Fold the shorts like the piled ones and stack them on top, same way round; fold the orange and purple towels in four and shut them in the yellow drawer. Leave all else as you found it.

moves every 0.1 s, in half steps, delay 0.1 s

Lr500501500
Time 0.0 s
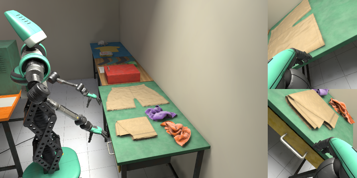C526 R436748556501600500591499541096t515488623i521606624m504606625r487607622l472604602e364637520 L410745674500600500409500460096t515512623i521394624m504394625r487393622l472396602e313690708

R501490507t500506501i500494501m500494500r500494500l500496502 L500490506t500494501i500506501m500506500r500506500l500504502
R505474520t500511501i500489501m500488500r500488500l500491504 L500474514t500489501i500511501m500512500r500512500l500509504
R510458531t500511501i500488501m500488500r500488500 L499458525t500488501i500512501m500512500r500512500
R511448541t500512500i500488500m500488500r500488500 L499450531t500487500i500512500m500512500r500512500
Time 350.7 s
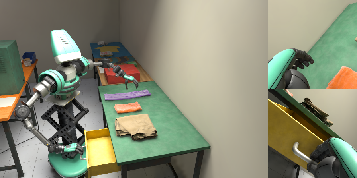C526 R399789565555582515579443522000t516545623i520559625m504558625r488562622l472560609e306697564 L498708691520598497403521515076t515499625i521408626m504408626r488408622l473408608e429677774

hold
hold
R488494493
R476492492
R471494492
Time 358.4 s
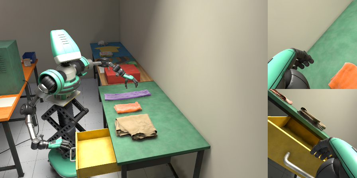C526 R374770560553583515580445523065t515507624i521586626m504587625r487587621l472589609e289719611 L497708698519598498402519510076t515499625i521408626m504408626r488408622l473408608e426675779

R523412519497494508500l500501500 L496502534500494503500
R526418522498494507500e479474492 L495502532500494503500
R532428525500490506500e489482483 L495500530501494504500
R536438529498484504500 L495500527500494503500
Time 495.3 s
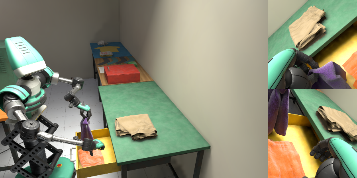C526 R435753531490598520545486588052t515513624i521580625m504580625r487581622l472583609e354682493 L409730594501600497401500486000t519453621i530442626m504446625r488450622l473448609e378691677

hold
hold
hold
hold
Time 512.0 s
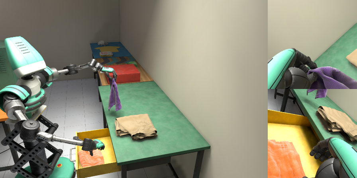C526 R435753531490598520545486588052t515513624i521580625m504580625r487581622l472583609e354682494 L462676665539592502408540497000t518451621i525440627m503446625r488451622l473449609e358673714

L537500525500496494500
L524498516500498494500
L510498505
hold
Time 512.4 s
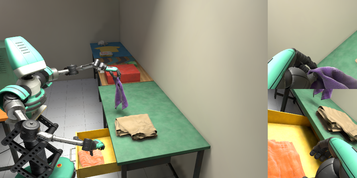C526 R435753531490598520545486588052t515513624i521580625m504580625r487581622l472583609e354682494 L468676669542591503409542495000t518451621i525440627m503446625r488451622l473449609e360673712

hold
hold
hold
hold
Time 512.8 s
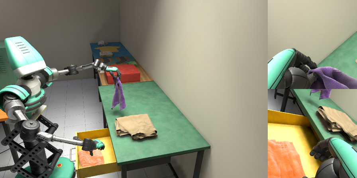C526 R435753531490598520545486588052t515513624i521580625m504580625r487581622l472583609e354682494 L468676668542591503410542495000t518451621i525440627m503446625r488451622l473449609e360673712

hold
hold
hold
hold
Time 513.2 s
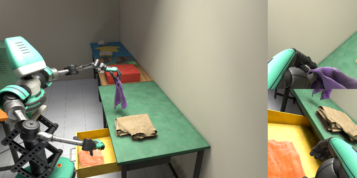C526 R435753531490598520545486588052t515513624i521580625m504580625r487581622l472583609e354682494 L468676668542591503410542495000t518451621i525440627m503446625r488451622l473449609e360673712

hold
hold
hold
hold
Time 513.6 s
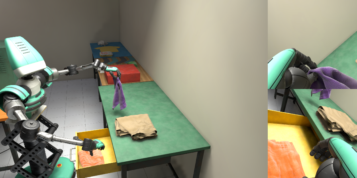C526 R435753531490598520545486588052t515513624i521580625m504580625r487581622l472583609e354682494 L468676668542591503410542495000t518451621i525440627m503446625r488451622l473449609e360673712

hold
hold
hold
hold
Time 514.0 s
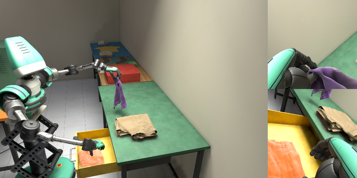C526 R435753531490598520545486588052t515513624i521580625m504580625r487581622l472583609e354682494 L468676668542591503410542495000t518451621i525440627m503446625r488451622l473449609e360673712

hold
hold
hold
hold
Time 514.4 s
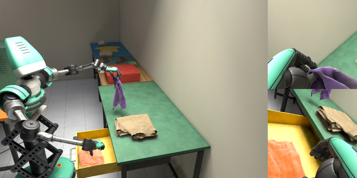C526 R435753531490598520545486588052t515513624i521580625m504580625r487581622l472583609e354682494 L468676668542591503410542495000t518451621i525440627m503446625r488451622l473449609e360673712

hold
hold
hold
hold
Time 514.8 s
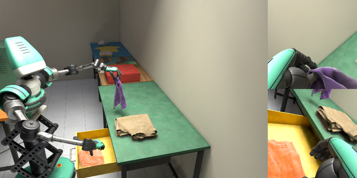C526 R435753531490598520545486588052t515513624i521580625m504580625r487581622l472583609e354682494 L468676668542591503410542495000t518451621i525440627m503446625r488451622l473449609e360673712

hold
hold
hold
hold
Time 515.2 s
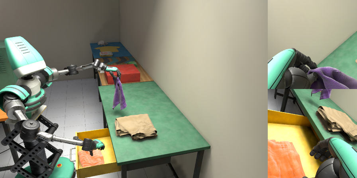C526 R435753531490598520545486588052t515513624i521580625m504580625r487581622l472583609e354682494 L468676668542591503410542495000t518451621i525440627m503446625r488451622l473449609e360673712

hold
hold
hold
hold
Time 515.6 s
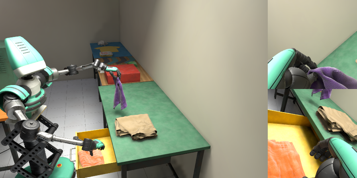C526 R435753531490598520545486588052t515513624i521580625m504580625r487581622l472583609e354682494 L468676668542591503410542495000t518451621i525440627m503446625r488451622l473449609e360673712

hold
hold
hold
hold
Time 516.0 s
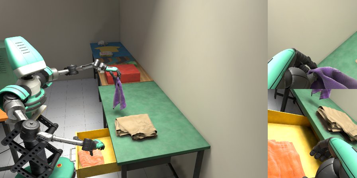C526 R435753531490598520545486588052t515513624i521580625m504580625r487581622l472583609e354682494 L468676668542591503410542495000t518451621i525440627m503446625r488451622l473449609e360673712

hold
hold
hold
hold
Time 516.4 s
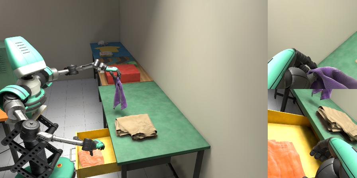C526 R435753531490598520545486588052t515513624i521580625m504580625r487581622l472583609e354682494 L468676668542591503410542495000t518451621i525440627m503446625r488451622l473449609e360673712

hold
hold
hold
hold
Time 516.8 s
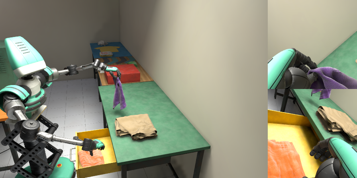C526 R435753531490598520545486588052t515513624i521580625m504580625r487581622l472583609e354682494 L468676668542591503410542495000t518451621i525440627m503446625r488451622l473449609e360673712

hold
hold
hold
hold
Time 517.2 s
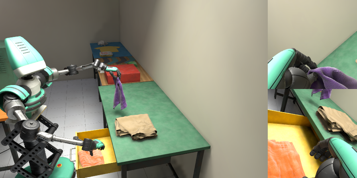C526 R435753531490598520545486588052t515513624i521580625m504580625r487581622l472583609e354682494 L468676668542591503410542495000t518451621i525440627m503446625r488451622l473449609e360673712

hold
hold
L500500503
L505510509
L509522516500498500500
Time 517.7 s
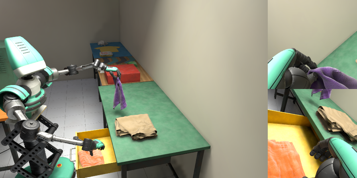C526 R435753531490598520545486588052t515513624i521580625m504580625r487581622l472583609e354682494 L468677669542591503410542495000t518451621i525440627m503446625r488451622l473449609e360674712

L515536525500494500500
L517542530500494500500
L516546532500494500500
L513544532500494500500
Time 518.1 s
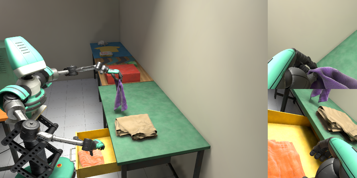C526 R435753531490598520545486588052t515513624i521580625m504580625r487581622l472583609e354682494 L472685675542591504410542491000t518451621i525440627m503446625r488451622l473449609e359676713

L510546531500494500500
L506546533500494497500
L503546533
L503544533500496500500
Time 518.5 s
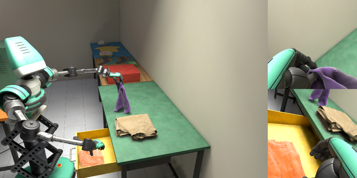C526 R435753531490598520545486588052t515513624i521580625m504580625r487581622l472583609e354682494 L474697683542590506410543488000t518451621i525440627m503446625r488451622l473449609e356679714

L502544534
L500544535500496500500
L499546537500494500500e486502511
L497546538
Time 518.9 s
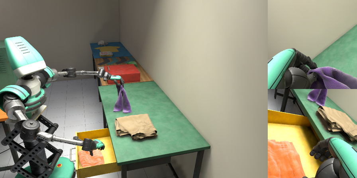C526 R435753531490598520545486588052t515513624i521580625m504580625r487581622l472583609e354682493 L474705690542591507411542485000t518451621i525440627m503446625r488451622l473449609e353681716

L497544538500496500500
L496544537500496500500
L496544537
L495544538501498499500
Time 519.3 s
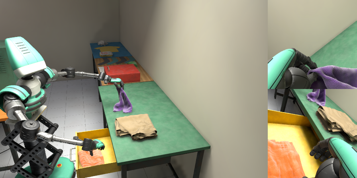C526 R435753531490598520545486588052t515513624i521580625m504580625r487581622l472583609e354682493 L474715698541591508411542483000t517451621i525440627m503446625r488451622l473449609e351682717

L495542538500496497500
L495544538
L495542538500498497500
L494542541
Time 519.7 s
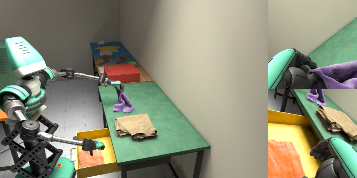C526 R435753531490598520545486588052t515513624i521580625m504580625r487581622l472583609e354682493 L473725706543590509412544481000t517451621i525440627m503446625r488451622l473449609e348684718

L493542539501498499500
L492542541501498499500
L492540541500498497500
L493538542500498497500
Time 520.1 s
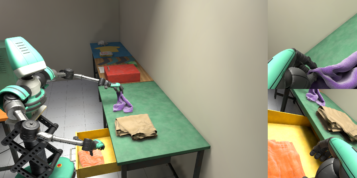C526 R435753531490598520545486588052t515513624i521580625m504580625r487581622l472583609e354682493 L471734715544589510413545481000t517451621i525440627m503446625r488451622l473449609e346686719

L492536544
L490536542501498499500
L489536544
L490534545
